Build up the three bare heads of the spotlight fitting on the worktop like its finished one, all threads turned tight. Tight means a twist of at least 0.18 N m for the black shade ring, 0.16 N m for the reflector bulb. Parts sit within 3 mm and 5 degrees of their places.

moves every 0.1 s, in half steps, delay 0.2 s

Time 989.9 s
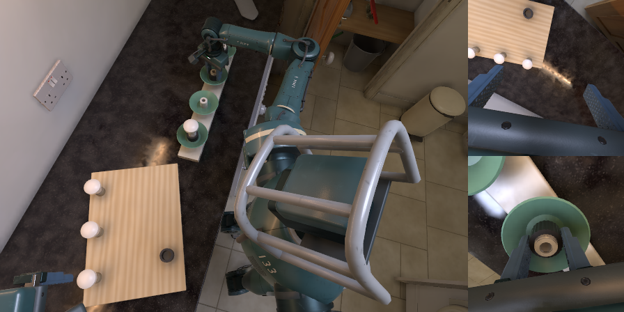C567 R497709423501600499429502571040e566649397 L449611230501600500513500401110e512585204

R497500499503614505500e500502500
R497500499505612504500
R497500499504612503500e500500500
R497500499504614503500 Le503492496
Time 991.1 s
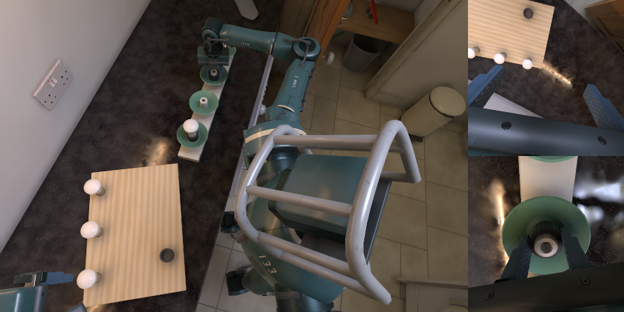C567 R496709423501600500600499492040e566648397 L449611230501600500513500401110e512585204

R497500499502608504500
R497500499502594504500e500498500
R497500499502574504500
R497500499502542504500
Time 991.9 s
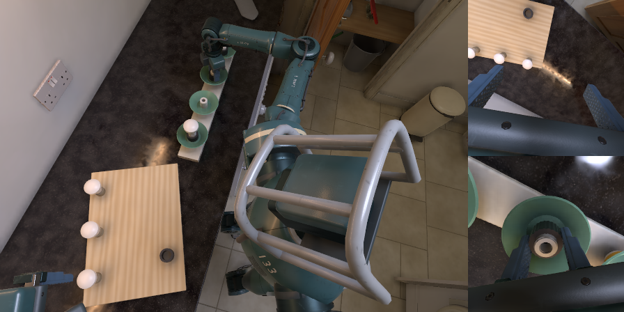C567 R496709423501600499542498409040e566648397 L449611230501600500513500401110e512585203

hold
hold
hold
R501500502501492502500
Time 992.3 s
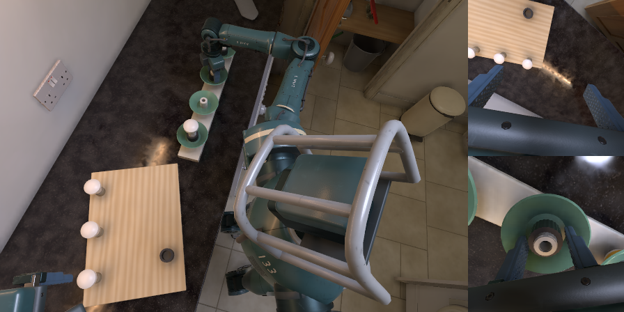C567 R496709423501600499542499409050e566648397 L449611230501600500513500401110e512585203

R500500500500452500500e500502500
R500500500499410498500e498504501
R500500500499388498500
R500500500501384497500e498504501
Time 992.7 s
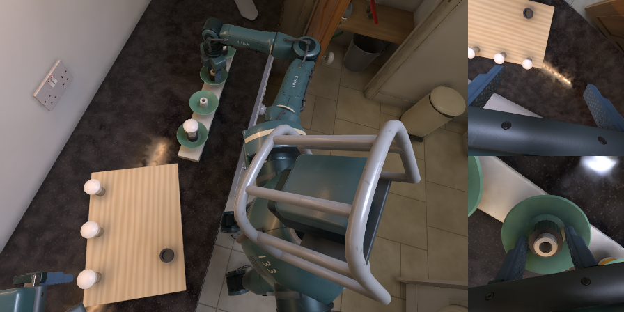C567 R496709423500600499562499421050e566648397 L449611230501600500513500401110e512585203

R500500500501384497500
R500500500499382498500e498506501
R500500500498384496500
R500500500498384496500e498504501
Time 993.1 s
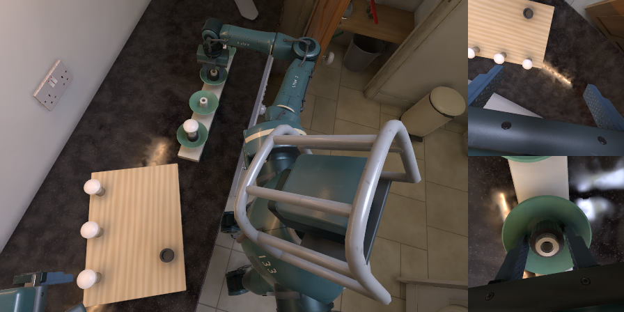C567 R496709423500600500600500495050e566648397 L449611230501600500513500401110e512585203

R500500500499384498500
R500500500499384498500e500500500
R500500500499384498500
R500500500499384498500e498504501
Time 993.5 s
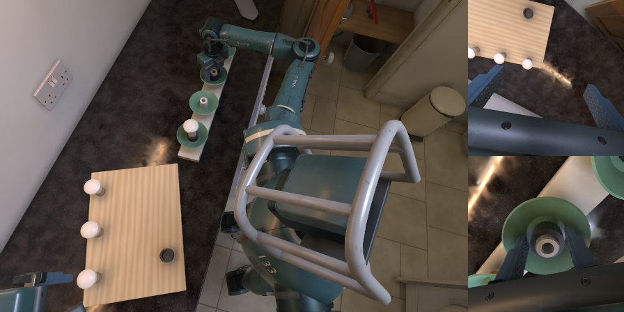C567 R496709423500600500570500571050e566649397 L449611230501600500513500401110e512585203

R500500500501386497500
R500500500501384497500e498504501
R500500500498382496500
R500500500498386496500e498504501
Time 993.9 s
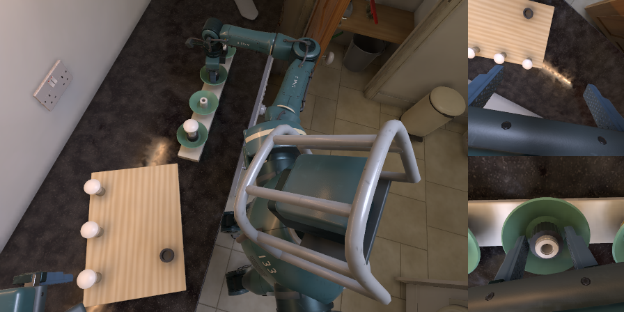C567 R496709423500600500504500600050e566649397 L449611230501600500513500401110e512585203

R500500500499402498500
R500500500499424498487
R500500500499456498500
R500500500
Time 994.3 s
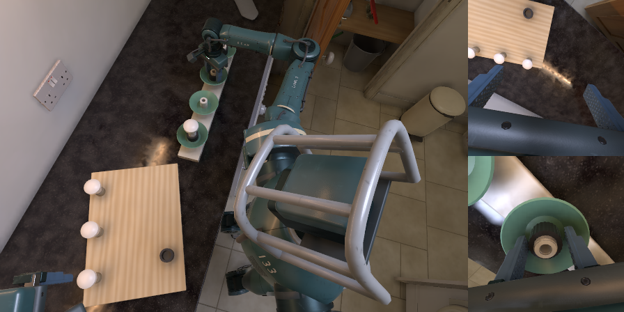C567 R496709423500600500426500567050e566649397 L449611230501600500513500401110e512585203

hold
R499500503501508502500
R499500503501544502496e498506501
R498500501501584502500
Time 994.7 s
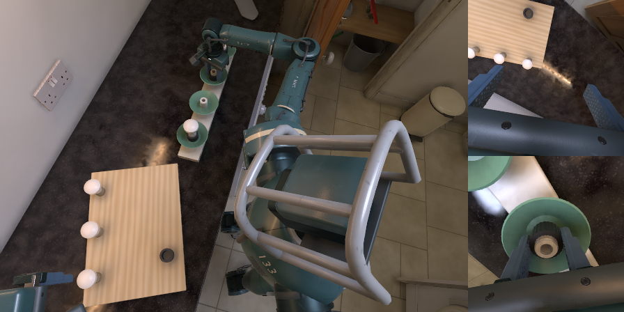C567 R496709423501600499418501557040e566649397 L449611230501600500513500401110e512585203

R498500501502604504500e500500500
R498500501502606504500
R500500500504606503500e502500499
R500500500504606503500
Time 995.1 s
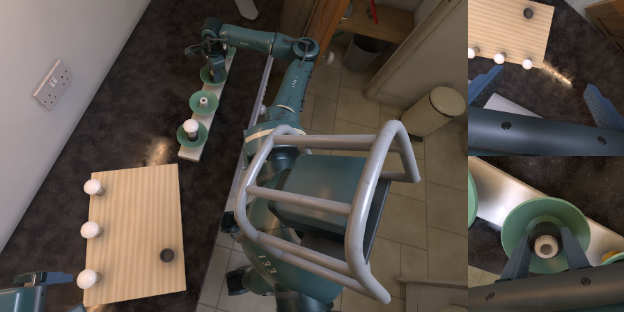C567 R496709423501600499464502593040e566649397 L449611230501600500513500401110e512585204

R500500500504606503500e506504499
R500500500504608503500 Le501494497
R500500500504608503500
R499500498504606503500
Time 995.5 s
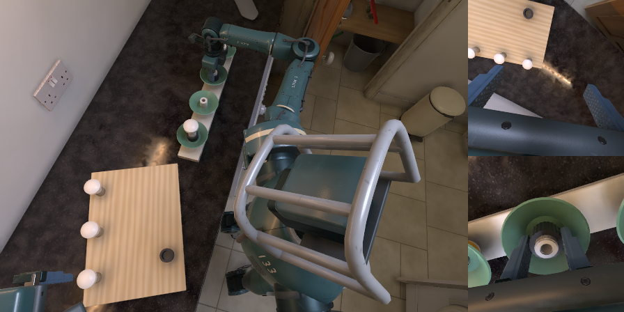C567 R496709423500600498541501591040e566649397 L449610231501600500513500401110e512585204

R499500498503608501500
R499500498503608501500e500498500
R499500498501606502500
R498500496501606502500
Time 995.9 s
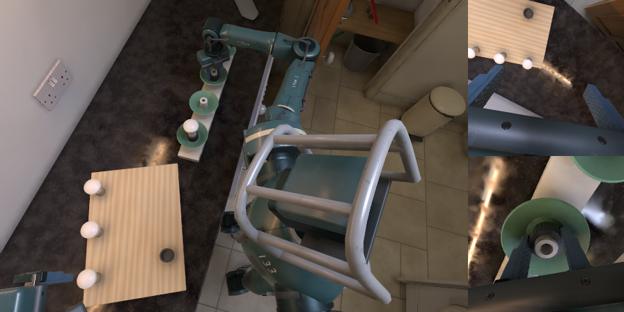C567 R496710424500600499593500536040e566649397 L449611230501600500513500401110e512585203

R498500496502606504500e498500501
R496500497502604504500
R496500497502588504500
R496500497502568504500e500502500
